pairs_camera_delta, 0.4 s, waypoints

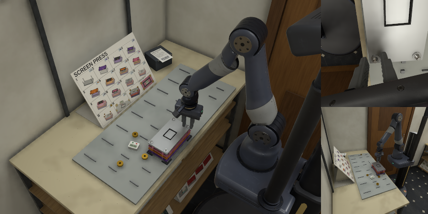R 120 77 1410, 2 70 71, -91 -28 30, 24. Base. Camera 1153, -1 -71 -71

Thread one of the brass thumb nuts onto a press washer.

position x=-24 y=-10 z=-31 rotation rx=+0.2 ry=+26.0 rz=+26.9 grip=+13 | base forward=+0 left=+0 turn_left=+0.0
